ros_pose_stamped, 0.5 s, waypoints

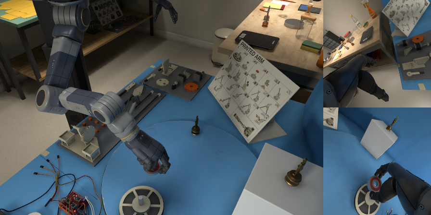R 423 -558 173, 0 0 -100, 97 -23 0, 49, tips 14 15 124, 24 78 125, 6 79 125, -10 43 56, -22 42 51. L 317 390 253, 0 1 -100, -100 0 0, 96, tips 15 12 123, 21 -106 124, 4 -106 125, -13 -107 122, -28 -104 102. Base. Camera 534 -1031 816, -13 75 -65, 99 16 -1
right_pose: {position: {x: 0.4230, y: -0.5585, z: 0.1733}, orientation: {x: -0.785, y: -0.619, z: -0.001, w: 0.001}}
right_gripper: {position: 0.0490}
right_thumb: {thumb_x: 0.0142, thumb_y: 0.0145, thumb_z: 0.1243}
right_index: {index_x: 0.0238, index_y: 0.0782, index_z: 0.1253}
right_middle: {middle_x: 0.0059, middle_y: 0.0789, middle_z: 0.1250}
right_ring: {ring_x: -0.0099, ring_y: 0.0432, ring_z: 0.0559}
right_little: {little_x: -0.0219, little_y: 0.0422, little_z: 0.0508}
left_pose: {position: {x: 0.3173, y: 0.3902, z: 0.2527}, orientation: {x: -0.707, y: 0.707, z: 0.001, w: 0.003}}
left_gripper: {position: 0.0960}
left_thumb: {thumb_x: 0.0150, thumb_y: 0.0120, thumb_z: 0.1231}
left_index: {index_x: 0.0211, index_y: -0.1057, index_z: 0.1242}
left_middle: {middle_x: 0.0040, middle_y: -0.1062, middle_z: 0.1253}
left_ring: {ring_x: -0.0126, ring_y: -0.1069, ring_z: 0.1215}
left_little: {little_x: -0.0282, little_y: -0.1044, little_z: 0.1022}
base: {forward: 0.0000, left: 0.0000, turn_left: 0.000}

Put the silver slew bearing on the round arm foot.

right_pose: {position: {x: 0.4220, y: -0.5564, z: 0.1755}, orientation: {x: -0.785, y: -0.619, z: 0.000, w: -0.001}}
right_gripper: {position: 0.0343}
right_thumb: {thumb_x: 0.0152, thumb_y: 0.0325, thumb_z: 0.1214}
right_index: {index_x: 0.0229, index_y: 0.0680, index_z: 0.1235}
right_middle: {middle_x: 0.0065, middle_y: 0.0704, middle_z: 0.1231}
right_ring: {ring_x: -0.0101, ring_y: 0.0430, ring_z: 0.0558}
right_little: {little_x: -0.0213, little_y: 0.0414, little_z: 0.0515}
left_pose: {position: {x: 0.3164, y: 0.3926, z: 0.2519}, orientation: {x: -0.707, y: 0.707, z: 0.000, w: 0.002}}
base: {forward: 0.0098, left: -0.0218, turn_left: 0.024}
